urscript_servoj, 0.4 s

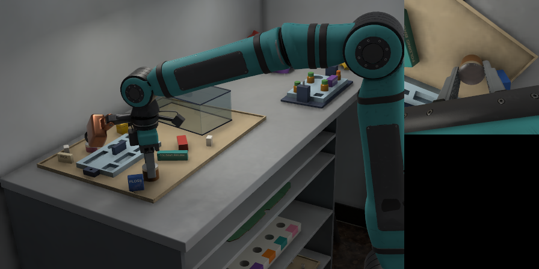R joints -12 3 104 0 72 -29, 664 128 34, 0 0 -100, -65 76 0, 41. Base. Camera -153 1224 735, 47 -78 -41, -87 -49 -6
servoj([-0.2093, 0.0535, 1.8219, -0.0010, 1.2642, -0.4975])
rq_move(161)
set_base([0.000, 0.000, 0.0000])

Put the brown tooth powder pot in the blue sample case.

servoj([-0.1288, 0.0127, 1.8017, -0.0003, 1.3251, -0.5783])
rq_move(172)
set_base([0.000, 0.000, -0.0001])
